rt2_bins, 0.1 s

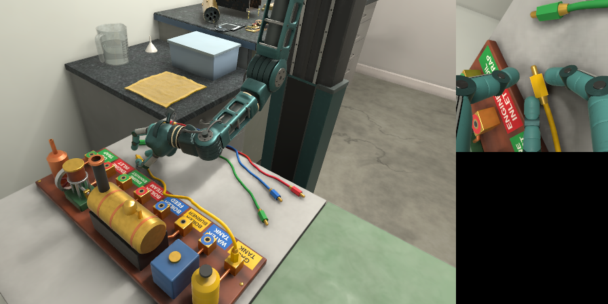R 459 -179 30, 25 -68 -69, -23 65 -73, 32, tips 0 -25 152, 21 12 152, -21 12 152. Base. Camera 806 468 581, -59 -53 -61, -69 72 5

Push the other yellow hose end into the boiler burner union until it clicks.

0 128 128 126 126 128 128 199 128 128 128 128 128 128 128 128 128 128 128 128
